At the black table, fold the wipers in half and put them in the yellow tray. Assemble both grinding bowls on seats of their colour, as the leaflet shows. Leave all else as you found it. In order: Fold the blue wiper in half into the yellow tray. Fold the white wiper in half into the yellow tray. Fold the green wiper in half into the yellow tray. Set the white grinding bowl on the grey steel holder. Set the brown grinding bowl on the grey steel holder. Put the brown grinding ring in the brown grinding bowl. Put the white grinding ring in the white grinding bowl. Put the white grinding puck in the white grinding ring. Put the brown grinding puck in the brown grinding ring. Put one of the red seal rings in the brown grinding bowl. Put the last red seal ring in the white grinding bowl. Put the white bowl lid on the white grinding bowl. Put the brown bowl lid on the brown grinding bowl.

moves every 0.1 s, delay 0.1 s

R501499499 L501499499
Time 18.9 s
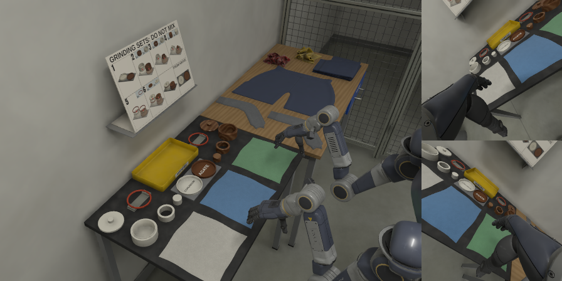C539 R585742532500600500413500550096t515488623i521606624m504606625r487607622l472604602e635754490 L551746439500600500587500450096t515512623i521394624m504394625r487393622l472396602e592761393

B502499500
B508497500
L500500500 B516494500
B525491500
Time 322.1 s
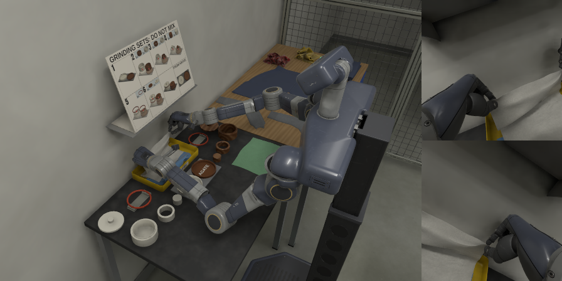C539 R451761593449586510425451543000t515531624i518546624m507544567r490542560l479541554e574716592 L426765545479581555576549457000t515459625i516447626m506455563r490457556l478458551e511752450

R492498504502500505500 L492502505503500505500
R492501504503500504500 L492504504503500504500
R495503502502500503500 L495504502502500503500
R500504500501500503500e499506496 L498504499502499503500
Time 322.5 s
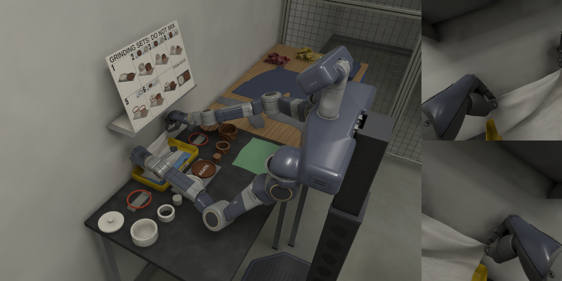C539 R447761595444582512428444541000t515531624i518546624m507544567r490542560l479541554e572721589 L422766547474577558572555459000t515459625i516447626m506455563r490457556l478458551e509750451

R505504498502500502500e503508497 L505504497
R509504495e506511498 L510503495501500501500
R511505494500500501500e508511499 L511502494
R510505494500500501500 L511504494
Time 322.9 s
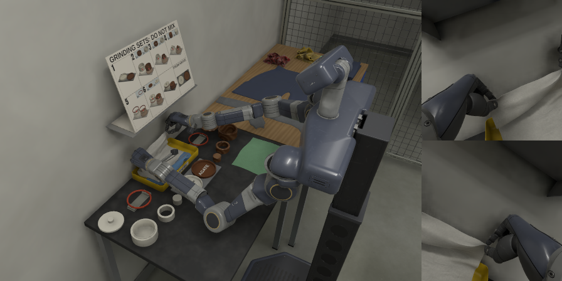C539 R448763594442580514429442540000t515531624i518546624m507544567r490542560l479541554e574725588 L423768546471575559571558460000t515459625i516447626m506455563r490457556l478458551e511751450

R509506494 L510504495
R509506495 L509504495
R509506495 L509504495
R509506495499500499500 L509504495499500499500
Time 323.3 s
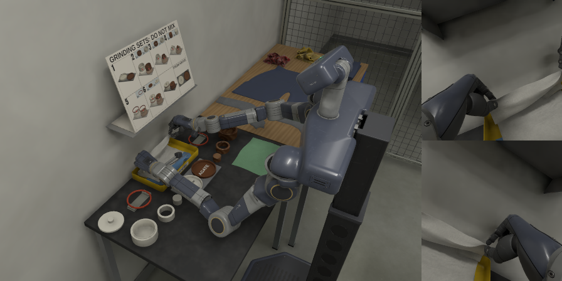C539 R452766592441580514430441540000t515531624i518546624m507544567r490542560l479541554e578729588 L427770544472575560571558460000t515459625i516447626m506455563r490457556l478458551e515755448

R508506494 L509504495
R508506495500500499500 L508504495
R508507496499500498500 L508506495499500499500
R507508496499500498500 L509506495498500498500
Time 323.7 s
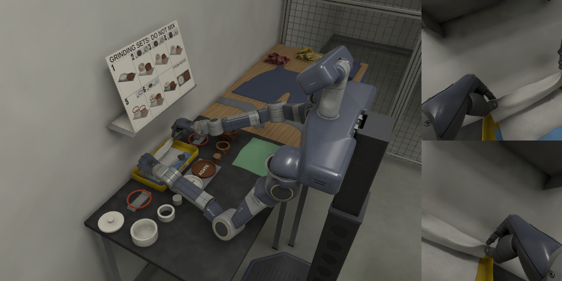C539 R455769590442580513429442541000t515531624i518546624m507544567r490542560l479541554e581732588 L430772542472576559571557460000t515459625i516447626m506455563r490457556l478458551e518757446

R507508496499500497500 L509506496498500498500
R507508496498500497500 L508506496498500498500
R506508497498500497500e498496502 L508506496498500497500
R506509496498500496500e496495502 L508506496497500496500
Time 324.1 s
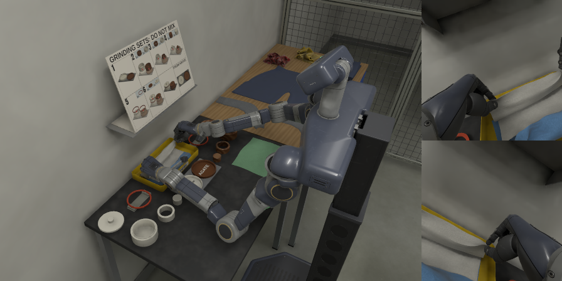C539 R458773589445583512427446542000t515531624i518546624m507544567r490542560l479541554e582732588 L434775540474578557573554458000t515459625i516447626m506455563r490457556l478458551e521759446

R505508497498500496500e497494502 L507506496497499496500
R505508498498500496500e496494502 L506505496497499496500
R504508498498500496500e494493502 L505505497497500496500
R503506498498500496500 L504504498497500497500
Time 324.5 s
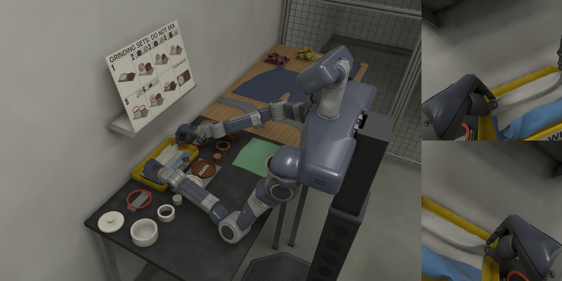C539 R460777587450586509424452543000t515531624i518546624m507544567r490542560l479541554e582730590 L437778539479582553577548457000t515459625i516447626m506455563r490457556l478458551e523760446

R503505498498500496500 L503503498497500497500
R502503498498500497500
L502500499499500499500
hold
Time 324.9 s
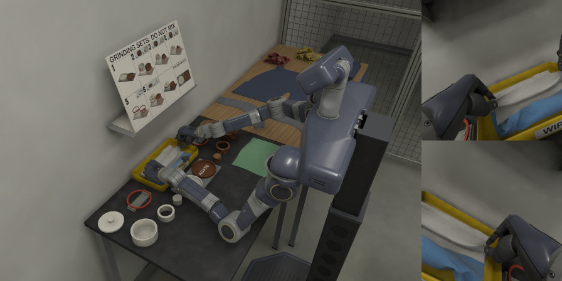C539 R461780587455589506422457545000t515531624i518546624m507544567r490542560l479541554e580727591 L438780538483585550579542455000t515459625i516447626m506455563r490457556l478458551e523760447

hold
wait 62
R502499499
R503499499 L501498499
R504498498500500499500 L501498499500500499500
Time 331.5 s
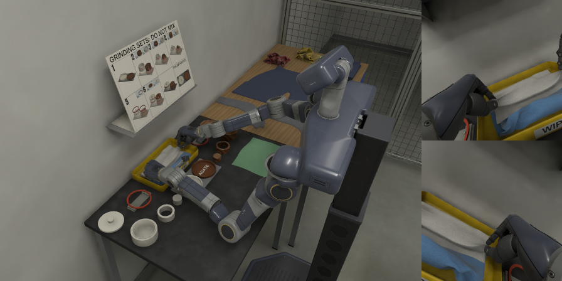C539 R462780587455589506421458545000t515531624i518546624m507544567r490542560l479541554e580727591 L438780538483585549579542455000t515459624i516447626m506455563r490457556l478458551e523760447

R504498498 L501498499
R504498498499500499500 L501498498499500499500
R505498498499500498500 L501497498499500499500
R506497498 L501497499499500499500
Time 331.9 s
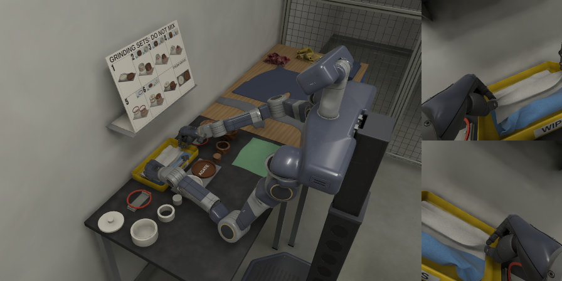C539 R463779586457590505421460545000t515531624i518546624m507544567r490542560l479541554e581726591 L439780538484586548579540454000t515459624i516447626m506455563r490457556l478458551e523760447

R505497498499500499500 L501497499
R505498498 L502498499500500499500
R504498498499500499500 L501498498
R503498498 L501498498500500499500
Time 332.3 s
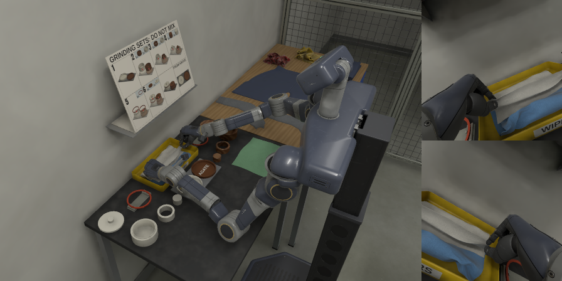C539 R465779585458591504420461546000t515531624i518546624m507544567r490542560l479541554e582725593 L439779537486587548580539454000t515459624i516447626m506455563r490457556l478458551e522759447

R502498498500500499500
R502499499
hold
hold
hold
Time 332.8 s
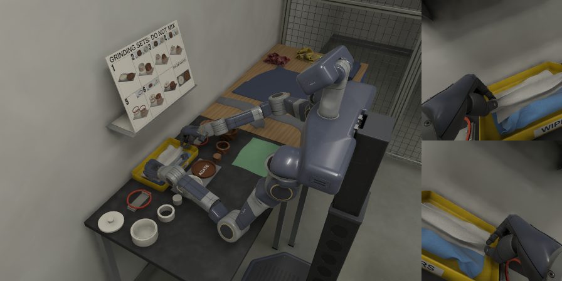C539 R466778585460591503420463546000t515531624i518546624m507544567r490542560l479541554e582724593 L439779537486587548580538454000t515459624i516447626m506455563r490457556l478458551e522759447

hold
Rt500504499i500499499m500500501l500500501 L501499499499500499500t501491497i502510496m500500501l500500501
R501499499499500499500t501500500i499508502m500500503r500500502l501499502 L501499499498500499500t500500499i500501499m500501505r500501502l501501503
R501499499499500498500t501497500i498518502m500500506r500500503l501498503 L501499500498500499500t500511500i499490500m500502508r500502507l501502507
R501498500499500497500t500495500i498520501m500500506l500498503 L502499500498499498500t500515500i499487499m500501506r500502505l500502505
R501499499498500497500r500500502l500499502 L502499499498499497500t500513500i499487499
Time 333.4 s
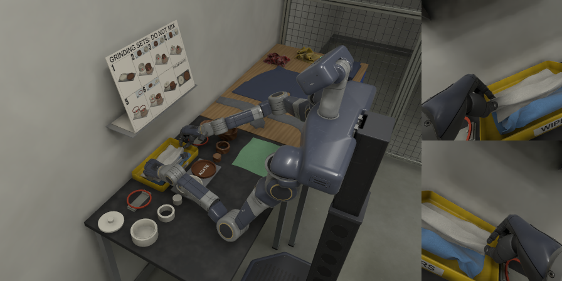C539 R466778585461592503419464547004t515530624i516554625m507544571r490542562l479540556e582723593 L439779537487588546581536453000t515461624i516444626m506456568r490459559l479460554e521759447

R501499499498500497500i499506500r500500502l500500502 L501498499497500497500i499493500m500500502r500500502l500500502
R501498499498499497500 L501498499497500497500t500502500m500500502
R501498499498500497500r500499501 L502498500497500498500i500500501m500500502r500500502
R501499499499500497500r500499501 L502499500497500498500i500501500m500500502r500500502l501500501
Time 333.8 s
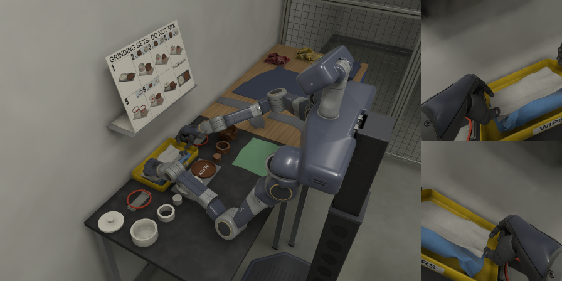C539 R466778585465594499417470547014t515527624i515567626m507544574r490542565l479539559e580719594 L439779537491590542583530453015t515474624i515432626m506457572r490459563l478461558e520758448

R501499499499500498500 L502499499498500498500r500500502
R501499500499500499500 L501499499499500498500r500500502
R501499499499500499500 L501498500499500499500
R501499499
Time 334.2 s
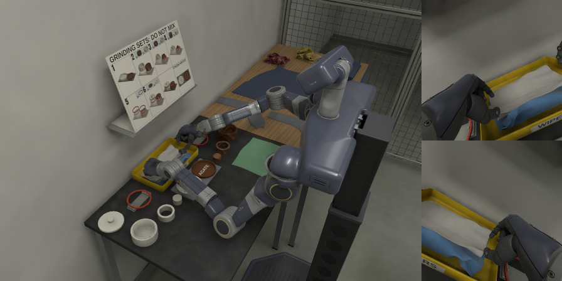C539 R466778585468595498416473548015t515526624i515567626m507544574r490541565l479539559e579717595 L440779537494592539584526452014t515474624i515432626m506457574r490460566l479461559e518757449

L501499499
hold
hold
Rt500496501i500504500 Lt500504500i500496500
R501499498499500498500t500494501i500505500e493491500 L500500500499499498500t500505500i500495500
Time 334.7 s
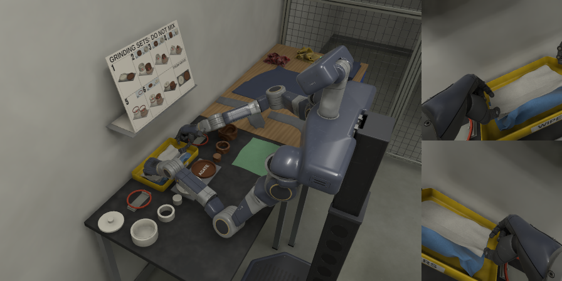C539 R466778585469595497416474548015t515526624i515567626m507544574r490541565l479539559e578716595 L440778537494592539584526452014t515474624i515432626m506457574r490460566l479461559e518757449

R500500497498500496500t500495500 L500500500497499496500
R499501497497500494500 L499500500495500495500
R499502497496500492500i500501500 L499501500494500494500t500501500
R499502496496500492500 L500503501494500494500
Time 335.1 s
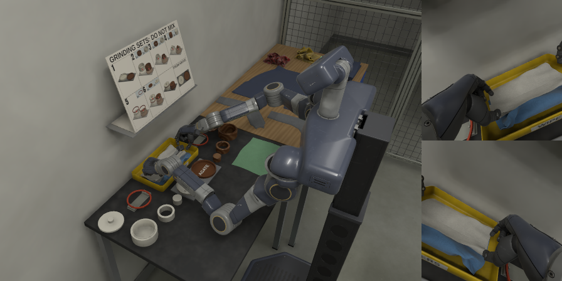C539 R466779584476597494415482549023t515521624i515572626m507544575r490541565l479539559e575712595 L439779537500594533585518451021t515479624i515428626m506457574r490460566l479461559e516755451

R499503496497500493500 L500503501495500494500
R499503497497500494500 L499503500495499495500
R500504498497500494500 L499503499495499496500
R500504498497500495500 L500504500495500496500
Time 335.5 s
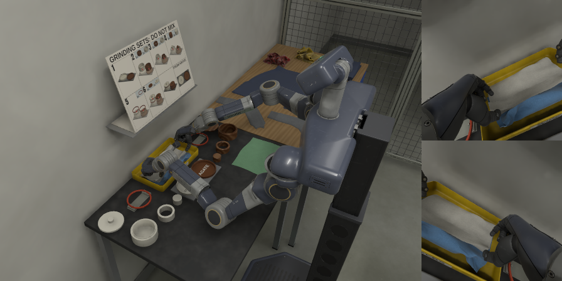C539 R466781582486598488413494549023t515521624i515573626m507544575r490541565l479539559e571709593 L439781537508596526587506451022t515479624i515428626m506457574r490460566l479461559e511751454

R499504498497500495500 L500504500496500496500
R499504498497500495500 L500504500496500496500
R500505499498500496500 L499504500497500497500
R501505499499500497500 L500504500497500498500
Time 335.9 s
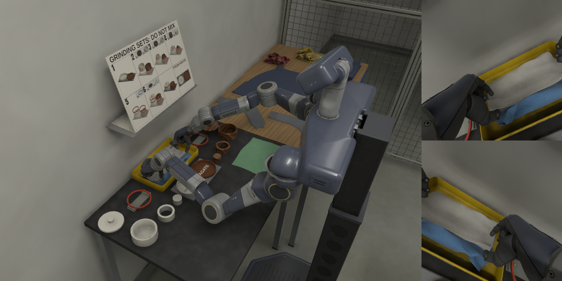C539 R465783582494599484413503550023t515521624i515573626m507544575r490541565l479539559e567709590 L439783537514597519587498451022t515479624i515428626m506457574r490460566l479461559e508747457

R500504498499500497500e492500494 L500504500497500498500
R500504499498500497500e492500494 L500504499497500497500
R500505499498500498500 L500504499498500497500
R501505498499500498500 L501504500498500498500
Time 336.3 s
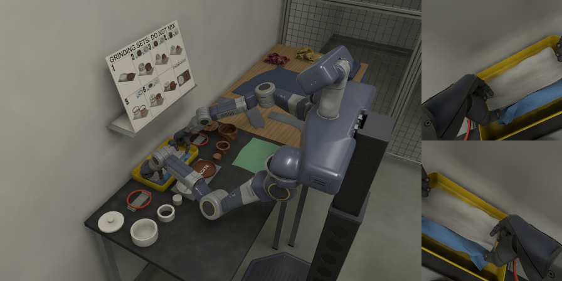C539 R465785581499598481413508549023t515521624i515573626m507544575r490541565l479539559e565709589 L439785537518597515587492451022t515479624i515428626m506457574r490460566l479461559e506745459

R501504499499500498500 L501503499498500499500
hold
hold
L501499500
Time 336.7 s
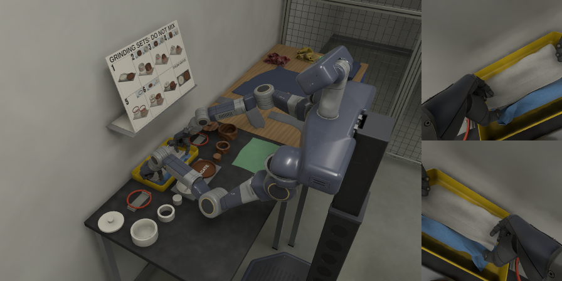C539 R465787581501598480413511549023t515521624i515573626m507544575r490541565l479539559e564711587 L439787537519597513587489451022t515479624i515428626m506457574r490460566l479461559e506744461

hold
Rt501505500i500494500 Lt500495500i500506500
hold
Rt500505500i500494500 L501499499t500495500i500506500
Rt500504500i500494500 Lt500496500i500506500
Rt500504500i500494500 Lt500496500i500506500
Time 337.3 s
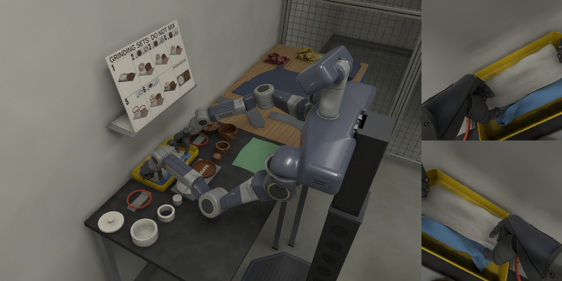C539 R465787581501598480413511549015t515525624i515567626m507544574r490541565l479539559e564711587 L439787537519597513587490451014t515474624i515433626m506457574r490460566l479461559e506744461

Rt500504500i501494500 Lt500496500i500506500
Rt500504500i501494500 Lt500496500i501506500
Rt500504500i501494500 Lt500496500i501507500
Rt500504500i501494500 Lt500496500i501507500
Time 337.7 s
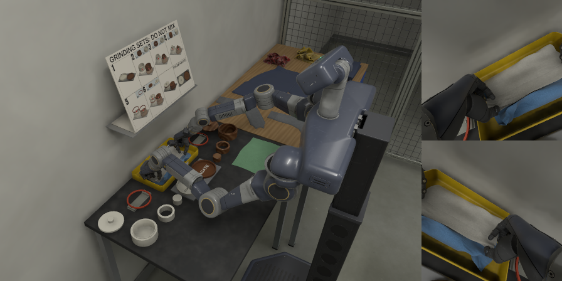C539 R465787581501598480413511549007t515530624i516560626m507544574r490541565l479539559e564711587 L439787537519597513587490451006t515470624i516441626m506457574r490460566l479461559e506744461

Rt500504500i501494499 Lt500495500i501507499
Rt499504500i500494499 Lt500495500i501507498
Rt499504500i500495499 Lt500495500i501506498
Rt500505500i500496499 Lt499495500i500503499
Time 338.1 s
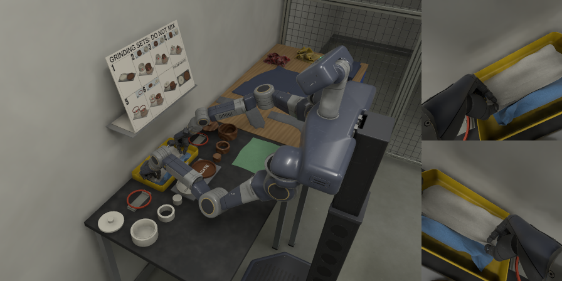C539 R465787581501598480413511549000t515535624i517552626m507544574r490541565l479539559e564711587 L439787537519597513587490451000t515464624i517450625m506457574r490460566l479461559e506744461

R501499499t500506500i501496499 Lt500494500
Rt500507500 Lt500493500
Rt500508499 Lt500492499
Rt500507498 Lt500492499
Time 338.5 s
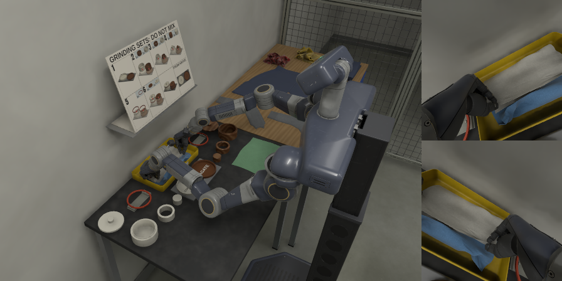C539 R465787581501598480413511549000t515537626i517553626m507544574r490541565l479539559e564711587 L439787537519597513587490451000t515461626i517449625m506457574r490460566l479461559e506744461

Rt501511496i501490496m500500498r500500499l500501499 Lt500493497
Rt501515495i502486495m500500497r500500497l501500497 Lt501490496i501508497m500500498r500500498l500500499
Rm500500497l501500497 Lt501486495i502513495m500500497r500500497l500500497
Rm500500497r500500497l501500497 Lm500500497r500500497
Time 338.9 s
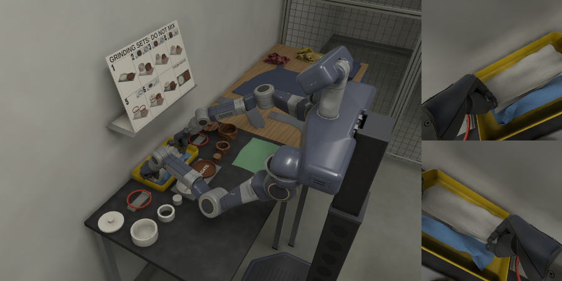C539 R465787581501598480413511549000t514538625i516553626m507544573r490541564l479539558e563711587 L439787537519597513587490451000t515458625i516448626m506457573r490460566l479461559e506744461

Rm500500497r500500497l500500497 Lm500500497r500500497l501499497
Rm500500497 Lm500500497r500500497
Rm500500497r500500497l500500498 Lm500500497r500500497l501499498
Rm500500497l500501498 Lm500500497r500500497l500500498
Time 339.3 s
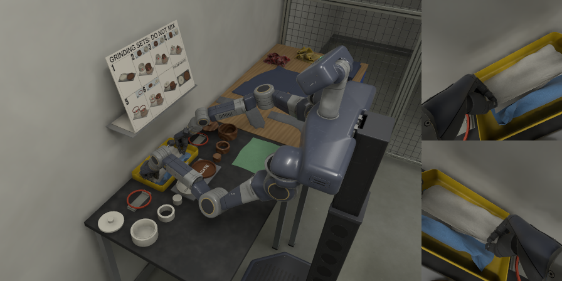C539 R465787581501598480413511549000t515538626i517553626m507544569r491540560l479539554e564711587 L439787537519597513587490451000t514458625i516448626m506457569r490460562l479460555e506744461

Rm500500497r499501497 Lm500500497l500500498
Rm500500497l500501499 Lm500500497r500499497l500500498
Rm500500497l500501499 Lm500500497l500499498
Rm500501498r500501499 Lm500499498
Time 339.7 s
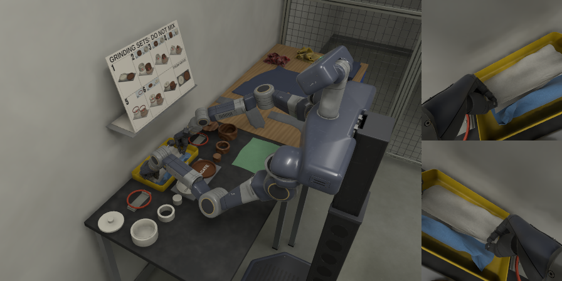C539 R465787581501598480413511549000t515538626i517553626m507544565r490541557l479540552e564711587 L439787537519597513587490451000t514458625i516448626m507457565r490459558l479459553e506744461

Rl500501499 Lr499499499l500499499
Rr500501499 Lm500499499
Rr500501499 Lr500499499
Lr500498499
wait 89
R501498499 L501498499
R501496499501501501500 L501496499501500501500
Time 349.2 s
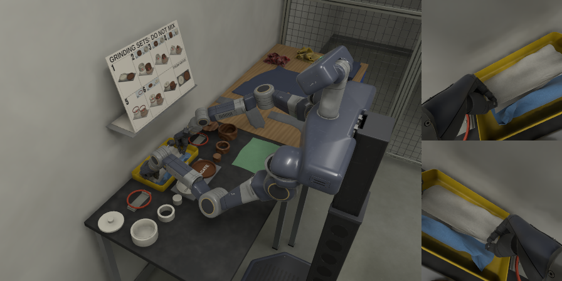C539 R465787581501598480413511549000t515538626i517553626m507545563r490543556l478541551e564711587 L439787537519597513587490451000t514458625i516448626m507455563r490457556l478458551e506744461

R501494500501501503500 L501495499502501502500
R501493500502500503500 L501494499502501503500
R501493499502500503500 L501492499502500504500
R501492499502500504500 L501492499502500503500
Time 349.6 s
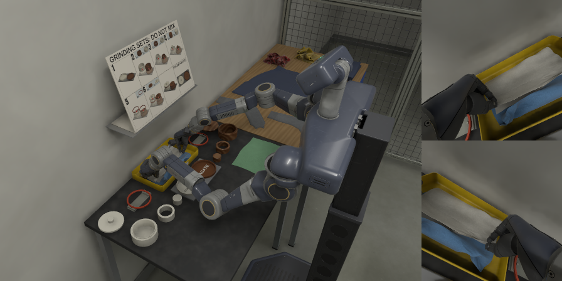C539 R465785581497598482414506550000t515538626i517553626m507545563r490543556l478541551e565709588 L438784537516598515586494450000t514458625i516448626m507455563r490457556l478458551e506745459

R501493499502500503500 L501493499501500503500
R501494499501500503500 L501494499501500503500
R501495500501500502500 L502496499501500502500t501493497i501507498
R501496500501500501500 L502497500501500501500t501496498i501504499m500500503r500501502l500501502
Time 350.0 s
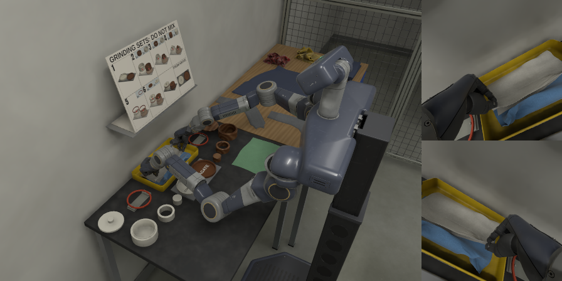C539 R465782581492598484413501550000t515538626i517553626m507545563r490543556l478541551e566708590 L438782537511598517587499450000t514458625i516448626m507455563r490457556l478458551e507746458

L501498500t501497498m500501504r500502504l501501503
Li501504499m500501505r500502505l501502504
Lm500501504
L501499499m500500503r500500502l500501502
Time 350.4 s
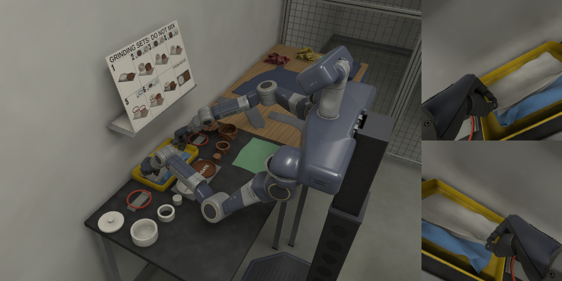C539 R465782582492599485413500550000t515538626i517553626m507545563r490543556l478541551e567708590 L438781537511598518587499450000t514460625i517449626m507456567r490459560l479460555e508747458

Lt501494498r500500501l500500501
hold
R501497499500500501500 L501499499501500501500t501501499i500497500m500500501r500500501
R501495499501500502500 L502499499t500512500i499486501m500500503r500500502l500500502
R501493498 L503498499501500502500t500520500i498479501m500500504r500501503
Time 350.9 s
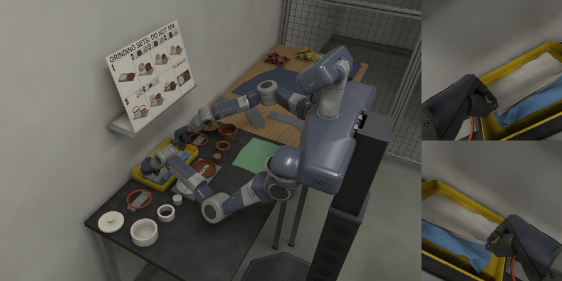C539 R465781582491598485413500550000t515538626i517553626m507545563r490543556l478541551e567708591 L438781537510598519587500450000t515461624i517448626m506456570r490459562l479460556e508747457

R501492498501500502500 L503498499501500503500i498479500r500501503
R500491499502500503500 L503498499501500503500i499489499m500500502r500500502l500500502
R500491498502500503500e500494501 L503497499502500503500r500500501
R500491498501500503500 L503498499502500502500t500501500i500500499
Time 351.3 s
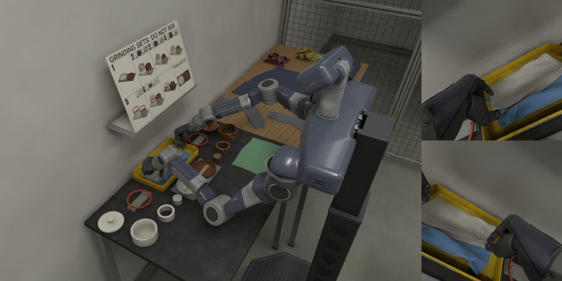C539 R464778581487598487413495550000t515538625i517553626m507545563r490543556l478541551e568706592 L439780537506598520587505450023t515480624i515426626m507456574r490460566l478461559e510749456

R500490498501500503500 L503498499502500502500t500499500
R500490499502500502500 L503498499502500503500t500499500
R500490498502500502500 L503497499501500503500i499501500
R500490498502500503500 L503498499501500503500
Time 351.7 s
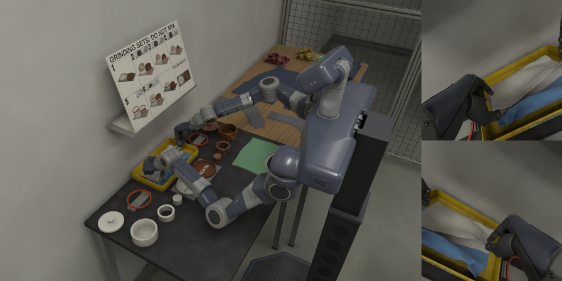C539 R464774581484598490414491550000t515538625i517553626m507545563r490543556l478541551e569704593 L440780537503597523586509450023t515479624i515426625m507456574r490460566l478461559e512751455

R501490498501500503500 L503498500502500503500i500501500
R501491498501500503500 L503498499502500503500
R500491499502500503500 L503498499501500503500
R500491498 L503498499501500502500
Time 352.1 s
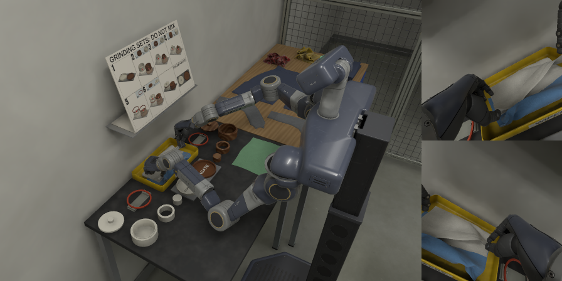C539 R463770580479597492414486550000t515538625i517553626m507545563r490543556l478541551e570703594 L441779537498597525586514451022t515479624i515427626m507456574r490460566l478461559e514753453

R500492498501500502500 L503498500502500502500
R500494499e499496500 L502498499
R501496499501500501500 L502499499500500501500e498499497
hold
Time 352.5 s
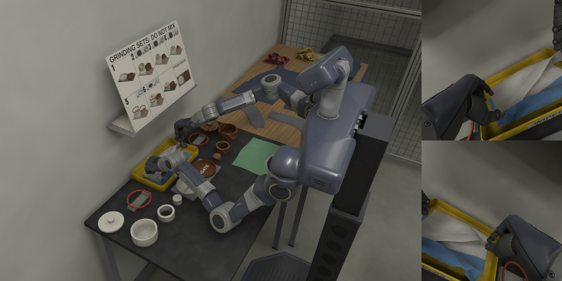C539 R463767580477597493415483549000t515538625i517553626m507545563r490543556l478541551e571702594 L441779537496596527585517451022t515479624i515427626m507456574r490460566l478461559e515754453

R501499499
hold
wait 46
R500497497501500502500 L500496497502500501500
R499493495503500505500 L500492495503501502500
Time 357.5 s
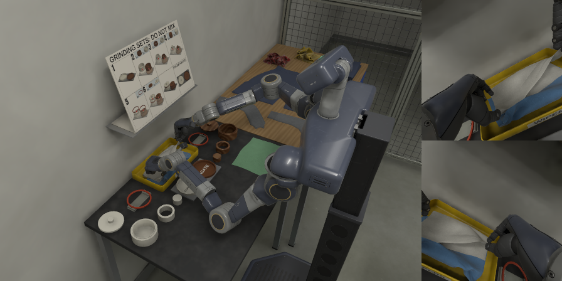C539 R463767580477597494415483549000t515538625i517553626m507545563r490543556l478541551e571701594 L442779537496596526585517451022t515479624i515427626m507456574r490460566l478461559e515754452

R499490492504500507500 L500489492504501502500
R499488490505500509500 L500487490505500502500
R499486489505500510500 L500486489505500502500
R499485489505500510500 L501485488506501502500
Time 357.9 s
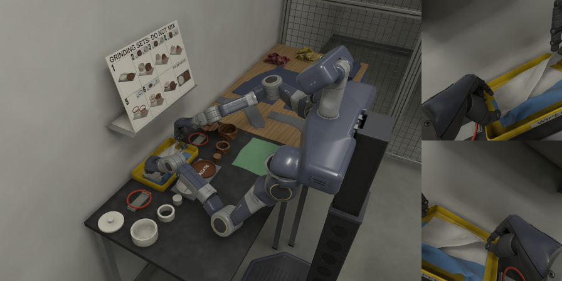C539 R462763578467594499417471548000t515538625i517553626m507545563r490543556l478541551e572704595 L441775535493595532585523452022t515479624i515427626m507456574r490460566l478461559e517756449

R498484490505500509500e501507499 L501486488506501502500
R499484490505500508500e500505499 L501487488505501502500
R499485490504499506500e499502499 L501487488505502501500
R499485491502499504500 L501488487505502499500
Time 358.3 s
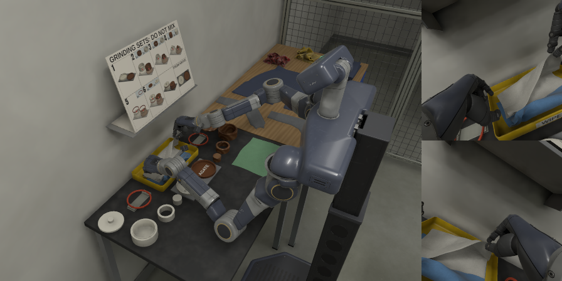C539 R460756574454589506422457545000t515538625i517553626m507545563r490543556l478541551e574707595 L441768530490591540583529453022t515479624i515427626m507456574r490460566l478461559e520758445

R500483491501499502500 L501489487504501498500
R501484492 L502491487504501498500
R502484492 L503491487504502498500
R503484491500499500500 L504491487504502498500
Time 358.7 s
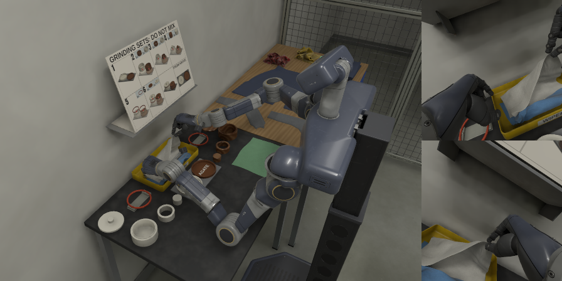C539 R460749570451587507423453543000t515538625i517553626m507545563r490543556l478541551e573706595 L441764525493588546583531453022t515479624i515427626m507456574r490460566l478461559e521759442

R504484491e498487501 L504492486504502498500
R505484491501499500500 L505492486504502498500
R505483490501499499500 L505492485504501497500
R506483491500499499500 L506493486504501497500
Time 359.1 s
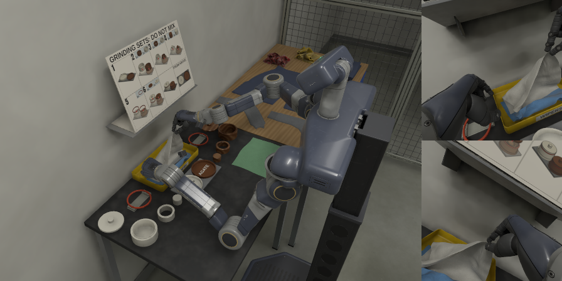C539 R461742566451587507423453542000t515538625i517553626m507545563r490543556l478541551e573701595 L443760519497586552582532452022t515479624i515427626m507456574r490460566l478461559e523760440

R507484491 L506494486505502497500
R507484492 L506494486505502498500
R506484491500499499500 L506494486504502498500
R506484491e499486501 L506494486504502497500
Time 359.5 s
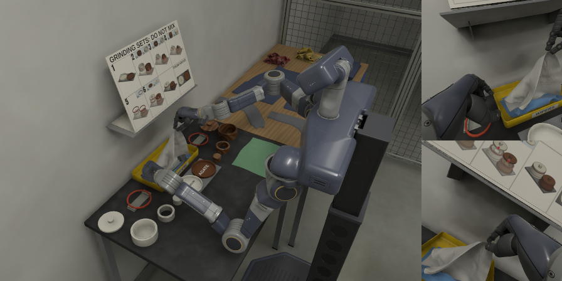C539 R463735563452587507422453541000t515538625i517553626m507545563r490543556l478541551e573697596 L445757513502582558582532453022t515479624i515427626m507456574r490460566l478461559e526762438

R506483491500499499500 L506495487505502497500
R506484491500499499500 L506495488505502497500
R506484491500498499500 L506495488505502497500
R506484492 L507495488504502497500
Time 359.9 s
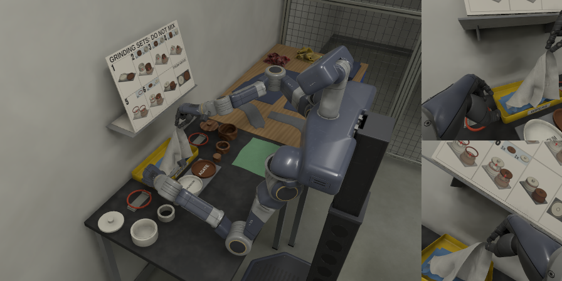C539 R466728559453588506420455540000t515538625i517553626m507545563r490543556l478541551e573691596 L448755508507577563582531453022t515479624i515427626m507456574r490460566l478461559e528763436

R506483492499499499500e500487499 L506496488504503496500
R506483491499499498500 L506496489504503496500
R505483491500498498500 L506496489504503496500
R505483491500498498500 L507496489504503495500
